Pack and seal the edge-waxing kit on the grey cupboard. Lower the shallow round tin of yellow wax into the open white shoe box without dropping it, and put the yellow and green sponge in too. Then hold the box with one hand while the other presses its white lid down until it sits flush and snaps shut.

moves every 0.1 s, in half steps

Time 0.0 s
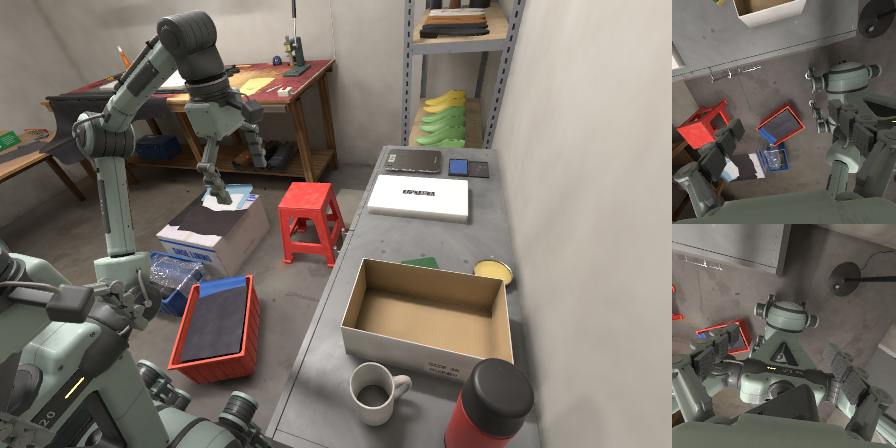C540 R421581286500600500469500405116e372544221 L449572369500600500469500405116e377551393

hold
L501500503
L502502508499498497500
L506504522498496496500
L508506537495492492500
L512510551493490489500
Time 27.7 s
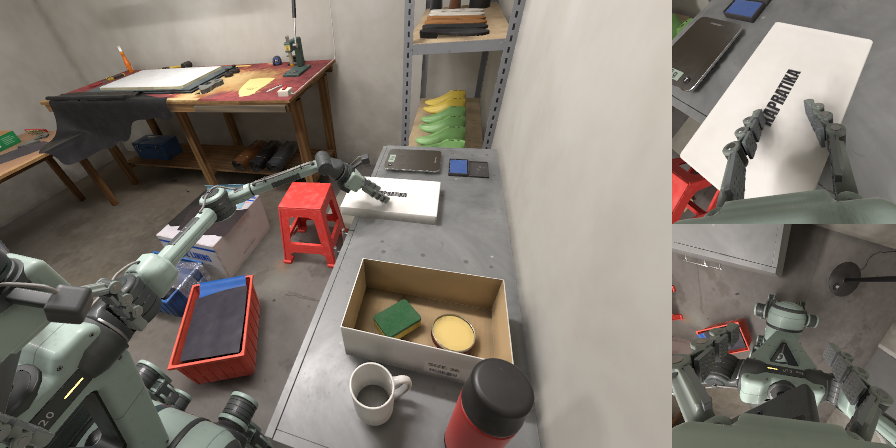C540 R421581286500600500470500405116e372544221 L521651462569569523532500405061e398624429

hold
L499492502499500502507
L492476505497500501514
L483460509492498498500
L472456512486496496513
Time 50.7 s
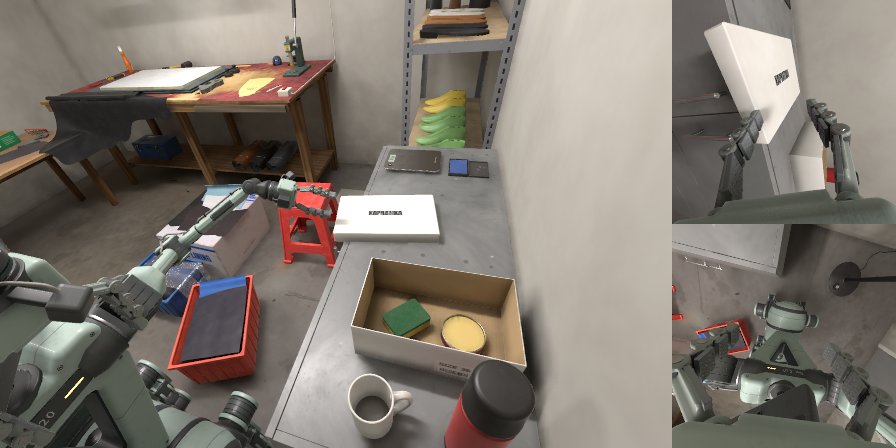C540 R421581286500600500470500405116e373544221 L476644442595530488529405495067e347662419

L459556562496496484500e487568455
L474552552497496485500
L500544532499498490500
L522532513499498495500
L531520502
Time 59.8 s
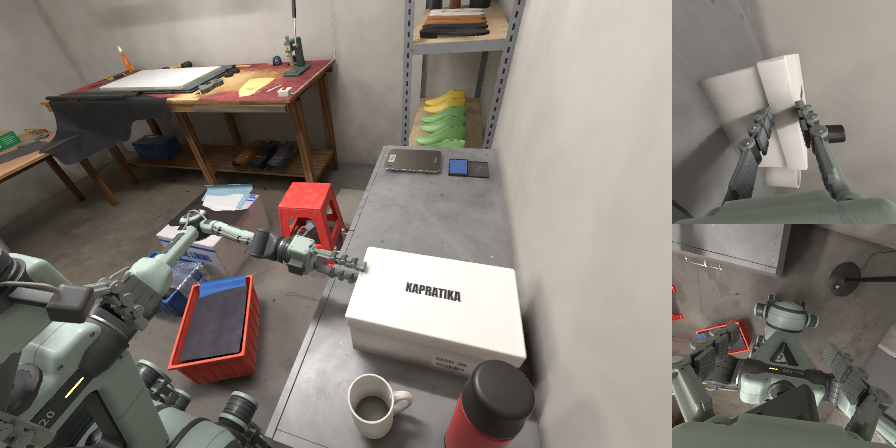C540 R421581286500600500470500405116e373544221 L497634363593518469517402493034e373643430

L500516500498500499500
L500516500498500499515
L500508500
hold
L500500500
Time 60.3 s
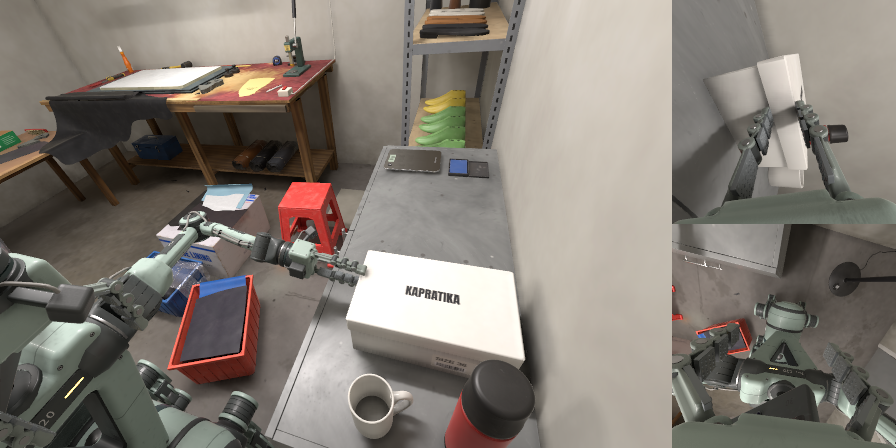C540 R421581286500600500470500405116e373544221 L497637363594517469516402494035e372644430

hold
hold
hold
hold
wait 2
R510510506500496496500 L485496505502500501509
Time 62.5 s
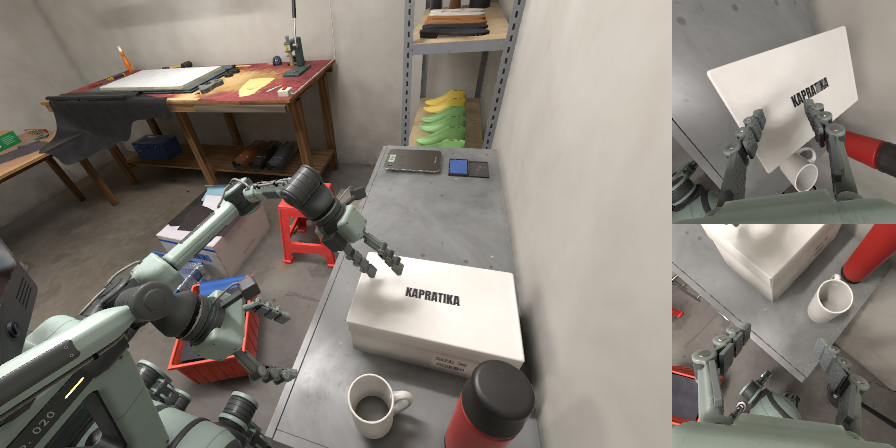C540 R466624316554582518523507403092e391552232 L512621352553585492575449457059e426609414

R557558541504480474500 L551502477519500527500
R557556538504480474497e520512542 L551502477519500527500
R558556536503482476500e519512551 L549500476519500527500
R555554537503482476500 L549500476519500527500
R547546530502486480500e530526536 L551502477519500527500
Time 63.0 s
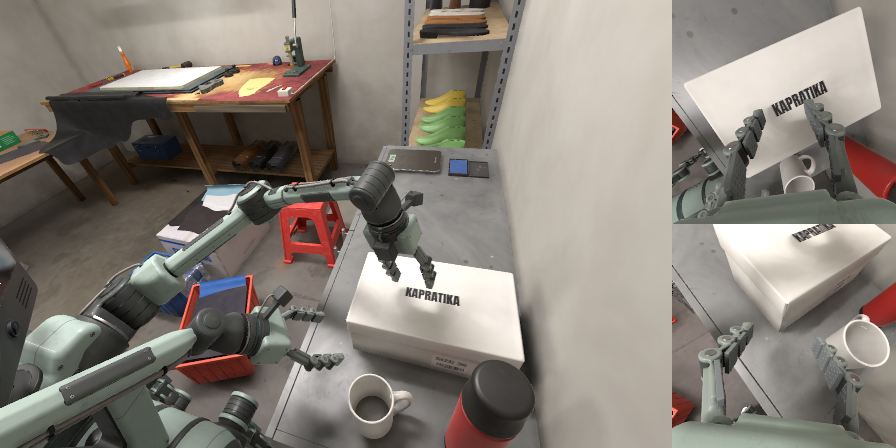C540 R481640327567568531541501409087e398556245 L526621345526596507585481450059e445598389

R538536522503490488500e540538512 L550504478518500525500
R534530518501494494500e543542498 L543508481516500521500
R529526514500498496500e543544490 L533516487514500515500
R524524514e541546489 L520530493508500507500
R525522512e537544492 L508538498
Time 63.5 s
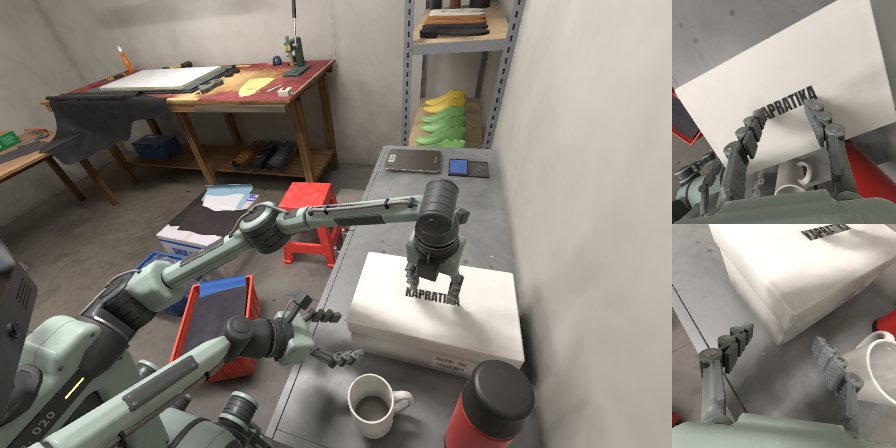C540 R489648331568565534544500410087e409568245 L535626341510598517586500449059e455594362

R525520512e526534499 L502532504501500498500
R518518508 L501522503
R509510505 L500512500
hold
hold
R501502498500500500460
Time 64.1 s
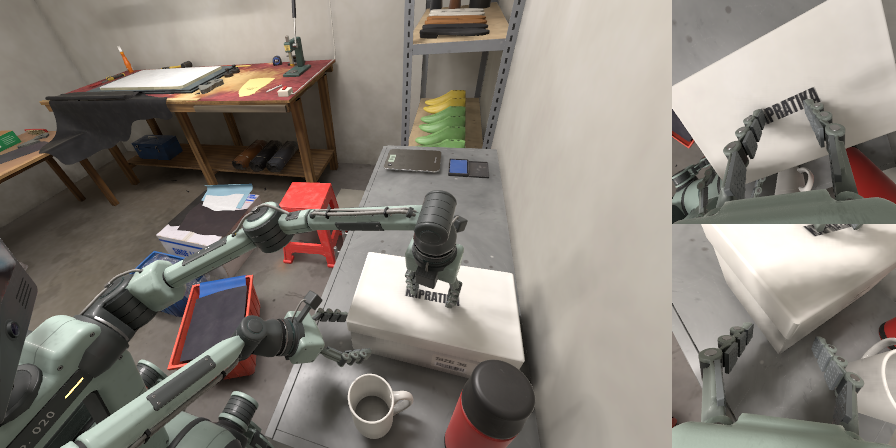C540 R492651333569564534544500410087e413573246 L535630341511598518586500449060e455597365

R501500498500500500460
R500500500500500500460
R502500501
hold
R500502500500500500464
hold
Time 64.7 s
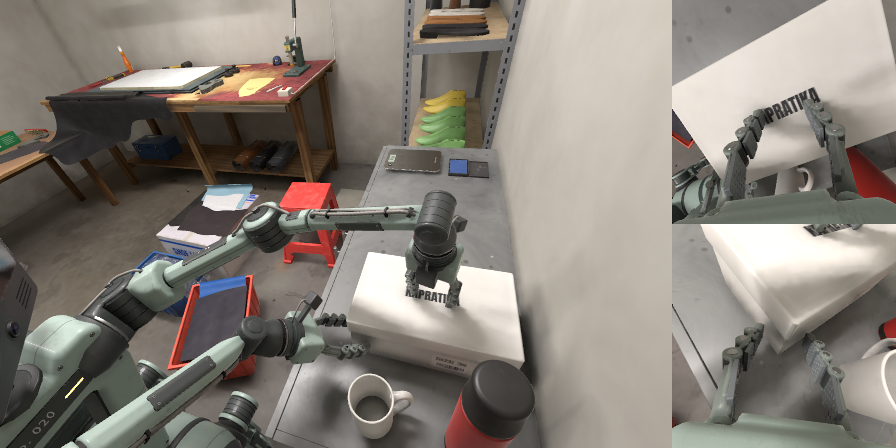C540 R492651333569564534544500410053e413574246 L535630341511598518586500449060e455597365

hold
hold
R504500500
hold
hold
L502508501
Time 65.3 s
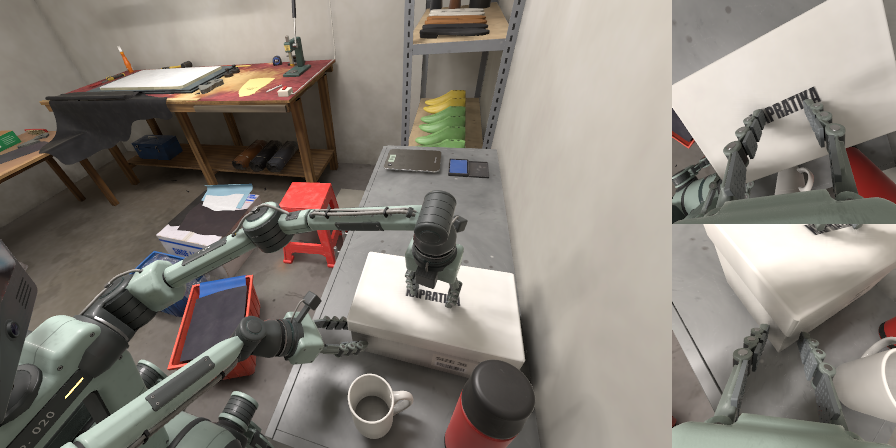C540 R492651333569564534544500410045e413573246 L535630341511598518586500449059e455597365

L502512501
L502516501
L502516501
L502518501
hold
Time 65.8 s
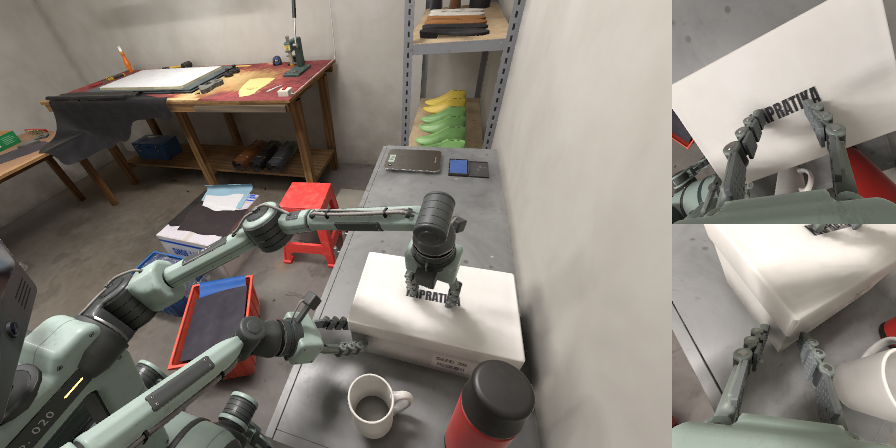C540 R492651333569564534544500410045e413573246 L535630341511598518586499449060e455597366

L502518501
L502520501
hold
hold
R499494497502500501518 L502504501501500503505
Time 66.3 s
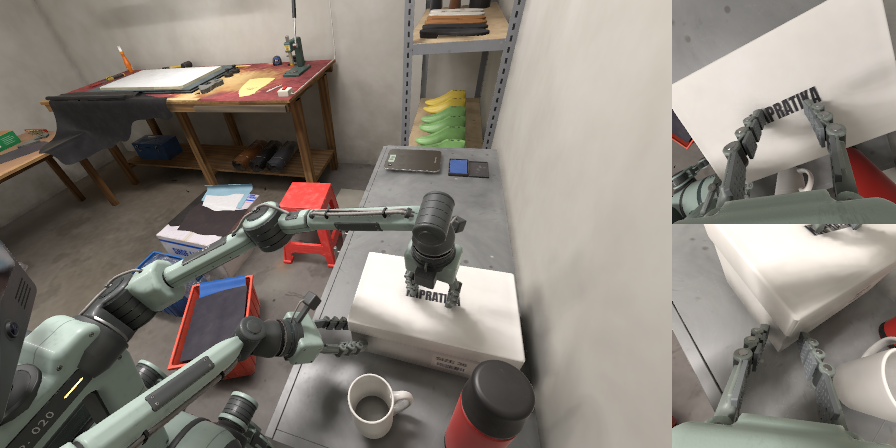C540 R492651333569564534544500410044e413573246 L535630341512598518586499449060e455597366

R493488496502500501526 L500484500501500503514
R483480490 L498452499
R470472487498500499540 L497422498500500500523
R460462481500500500536 L497416494
R455460478500500500530 L500422493500500500520
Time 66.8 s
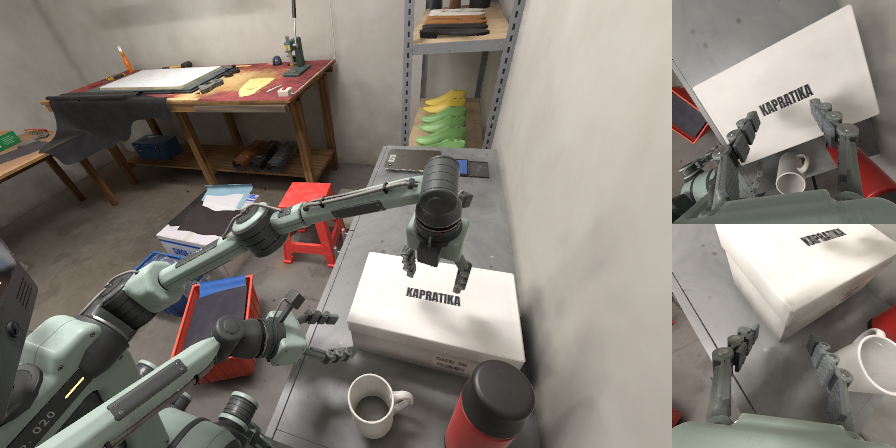C540 R484643329569564534544500410080e409568240 L534614341510598517586500449082e454590356

R463466480 L499440495
R475476488 L498462496
R489490496 L502482501
R498498499
R500502500
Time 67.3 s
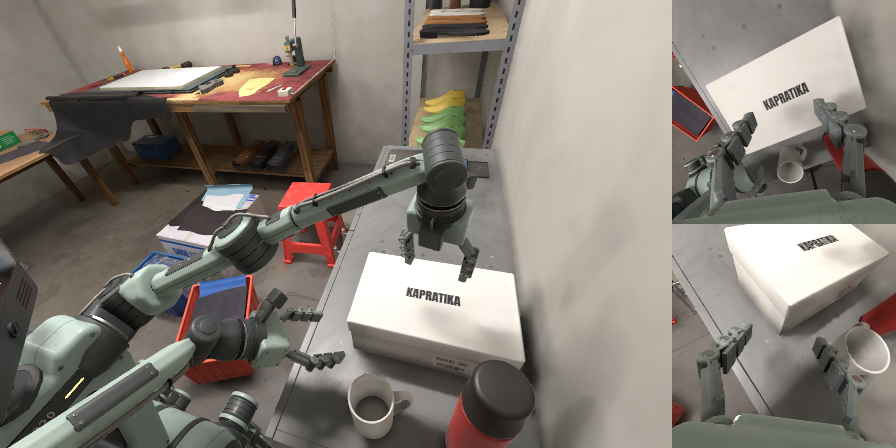C540 R480639326569564534544500410090e404563236 L534607340510598517586500449085e453585341

hold
hold
hold
R500500500
hold
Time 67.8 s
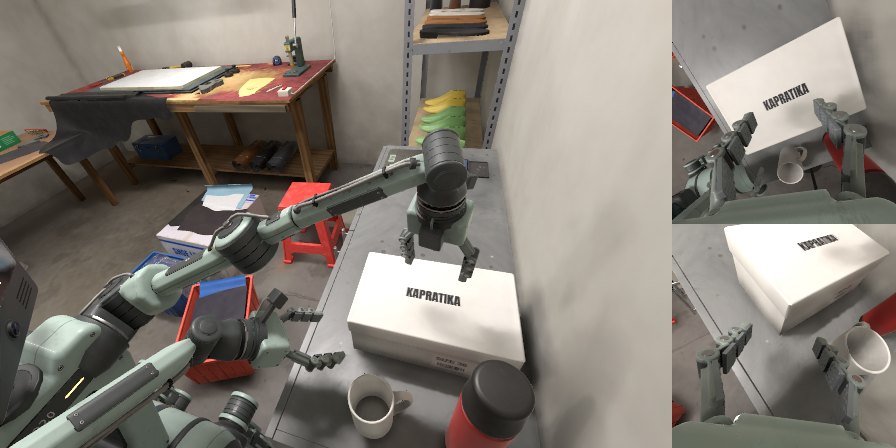C540 R480639326569564534544500410090e404563236 L534607340510598518586500449085e453585341

hold
hold
hold
hold
hold
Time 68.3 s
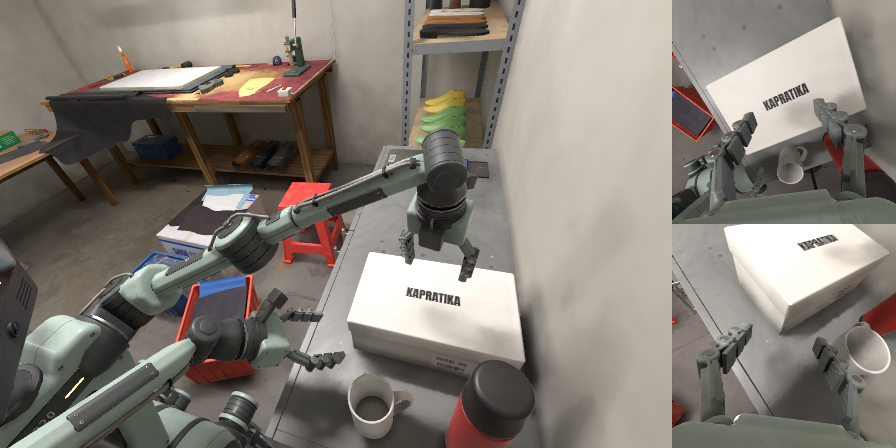C540 R480639326569564534544500410090e404563236 L534607340510598518586500449085e453585341

done
